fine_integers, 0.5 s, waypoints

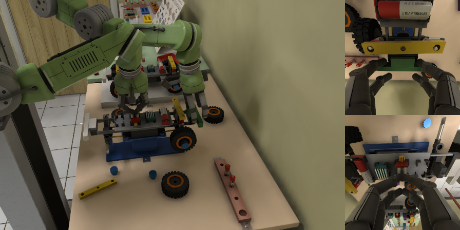R 286 -51 169, 1 30 -95, -100 1 0, 0, tips 19 -6 147, 18 5 145, -18 5 147, -18 -7 146. L 485 -67 140, 17 -1 -98, 0 100 -1, 64, tips 19 38 147, 18 -42 147, -18 -31 146, -18 31 146. Base. Camera 281 -809 670, 14 80 -58, 99 -17 0
28624,-5083,16927,-20478,20583,3146,0,1876,-604,14672,1842,512,14493,-1842,488,14653,-1842,-668,14643,48475,-6654,14044,10,29669,-97,6373,1869,3771,14680,1842,-4202,14711,-1842,-3137,14589,-1842,3137,14602,0,0,0

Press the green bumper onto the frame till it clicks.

28581,-5143,15873,-20493,20546,3284,0,1877,145,14361,1842,-487,14208,-1842,-492,14228,-1842,328,14224,48398,-6725,16059,4,29673,-94,4963,1869,3671,14680,1842,-2688,14707,-1842,-1975,14675,-1842,1965,14687,3,5,2
